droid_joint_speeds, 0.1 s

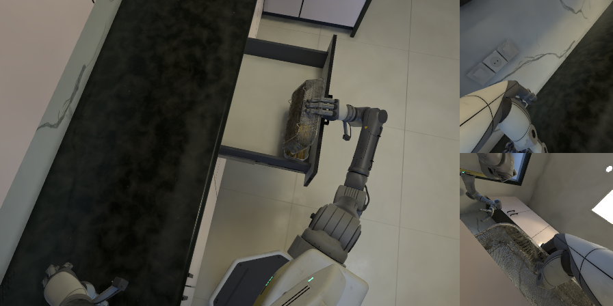R joints -8 28 75 78 142 -101 -85, 310 -636 855, 90 44 -6, -7 27 96, 0, tips 23 67 117, 25 78 136, 7 74 135, -12 69 132. L joints 90 74 -42 118 -93 101 -116, 482 196 1139, 0 0 -100, -100 0 0, 104, tips 9 10 133, 25 -112 135, 6 -113 135, -11 -113 131. Torso joints 603. Base. Camera 206 29 2004, 20 -30 -93, -83 -56 0

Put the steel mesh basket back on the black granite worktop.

[-0.14, 0.07, -0.20, 0.56, -0.37, 0.43, 0.26, 1.00, 0.000, 0.000, 0.000, 0.000, 0.000, 0.000, 0.000, 0.000, 0.000, 0.000, 0.000, 0.000, 0.00, 0.00, 0.00, 0.00, 0.00, 0.00, 0.00, 0.00, 0.000, 0.000, 0.000, 0.000, 0.000, 0.000, 0.000, 0.000, 0.000, 0.000, 0.000, 0.000, 0.000, 0.000, 0.000, 0.00]
